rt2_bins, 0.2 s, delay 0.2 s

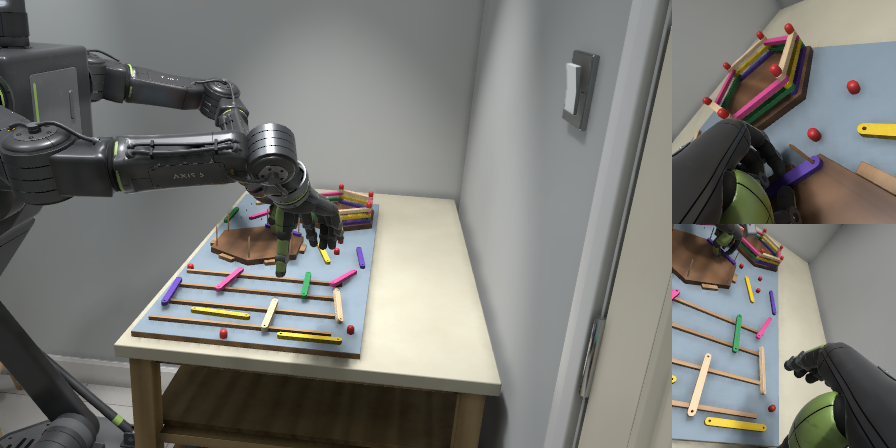R 619 -231 176, 2 7 -100, 33 94 7, 96, tips 15 -12 123, 21 106 124, 4 106 125, -13 107 122, -28 104 102. L 508 254 22, 4 8 -100, -46 -88 -9, 3, tips 18 -34 106, 19 -58 108, 6 -44 67, -10 -41 61, -21 -40 55. Base. Camera 760 -1135 557, -9 94 -34, 99 11 5

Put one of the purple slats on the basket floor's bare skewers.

0 128 128 128 128 128 128 0 128 128 128 128 128 128 128 128 128 128 128 128 128 128 128 128 129 143 128 128 128 233 128 127 127 127 127 127 128 128 130 128 128 130 128 129 129 128 128 128
